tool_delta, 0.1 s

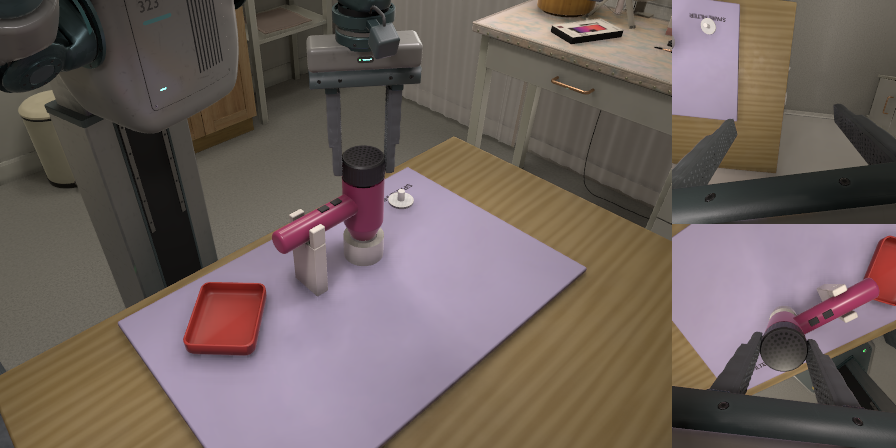R 25 397 614, 0 100 0, -100 0 -6, 57. L 365 221 787, 0 100 0, 57 0 82, 128. Camera 568, -2 63 77, 100 3 0

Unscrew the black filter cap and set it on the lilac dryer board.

R499501500500500496490 L500500500500500500500
